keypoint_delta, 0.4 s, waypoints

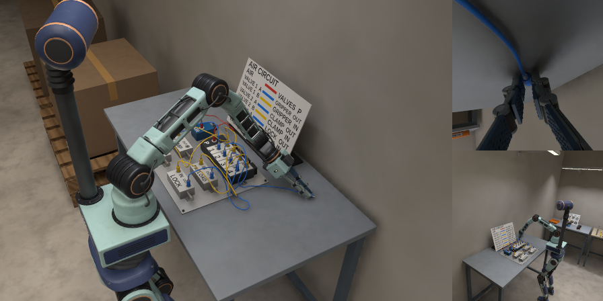R 320 1146 1237, 70 64 -32, 42 0 91, 12. Base. Camera 1161, 0 61 79, 100 -1 0

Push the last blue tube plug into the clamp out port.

R463348508434539492435539462
